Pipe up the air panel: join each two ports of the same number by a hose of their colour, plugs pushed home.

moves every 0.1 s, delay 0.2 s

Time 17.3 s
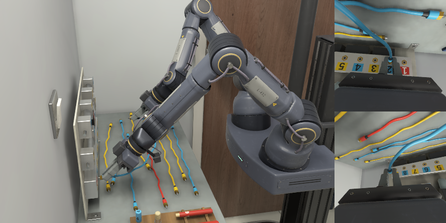C525 R466650559429570509486499401012e532553602 L451662477430570487518500402011e540560470

L488498495e496505498
Le497505498
hold
hold
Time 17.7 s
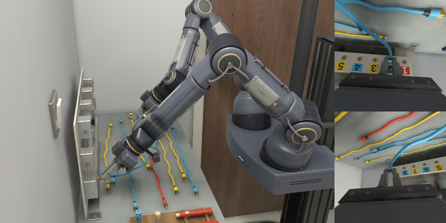C525 R466650559429570509486499401012e532553602 L450662476430570487518500402011e540561471

L488497495499500504500
L487496494
L487496494
hold
L488496495
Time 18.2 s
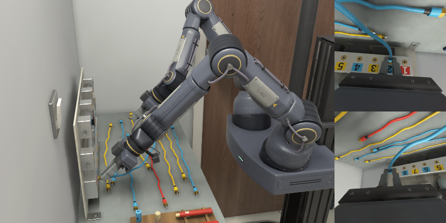C525 R466650559429570509486499401012e532553602 L449662476430570487518500402011e540561470

hold
hold
L487496495
L486496495
L493498497499499502500
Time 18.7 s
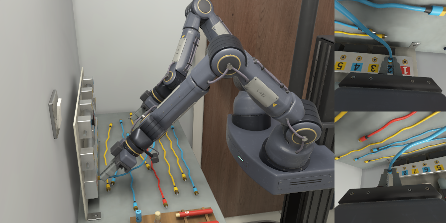C525 R466650559429570509486499401012e532553602 L449662476430570487518500402011e540562471

L501499499499500501512
L503499500500500500500
hold
hold
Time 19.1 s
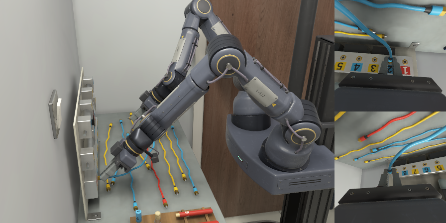C525 R466650559429570510486499401012e532553602 L449662476430570487518500402011e540561470

hold
hold
R501499498 L504499501
R502497487500498500500 L517498503e506494497
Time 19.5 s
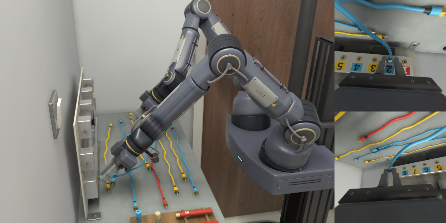C525 R466650559429570509486499401012e532553602 L449662476430570487518500402023e540561470

R502493473500496500500 L530497505e512489492
R503490461500494500500 L534495506e514488491
R502489452500493499500 L532495505
R502489448500492499500 L530494501500499500500
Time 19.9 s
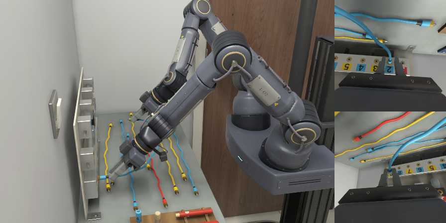C525 R466649552429570507490499401012e531553600 L458661478430570487518500402023e543558468

R501488446500491500500 L528494497501498501500
R500487444500490500500 L528494495502498502500
R498488446500491500500 L527495493502497502500
R495489446499491500500 L526496492501497502500
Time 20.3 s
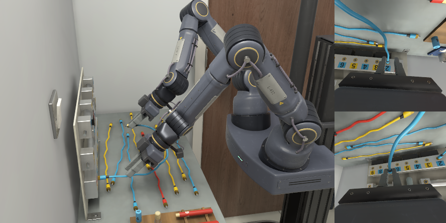C525 R467643526429571497504500400012e527555588 L472658478429569486520501402023e551553462

R492490449500492500500 L525497492501496502500
R488491454500494500500 L524497492501495502500e510495495
R485492463500495501500 L523498493501495502500e508496497
R478495477 L522499494501495502500e506497496
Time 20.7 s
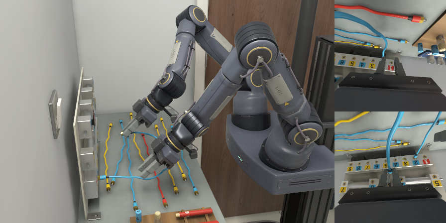C525 R464640506430571490514500401012e524558579 L481657475428568484525504403023e556551458

R476498490 L519499495501496502500e504499496
R483499498 L511499497
hold
hold
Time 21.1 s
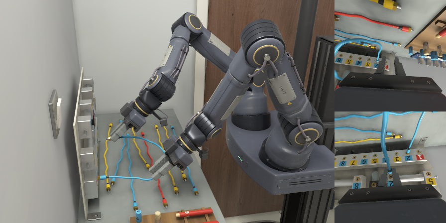C525 R454638497430571488518500402012e519564572 L490657472427566481531506405023e559550457

hold
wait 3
L501499502
hold
hold
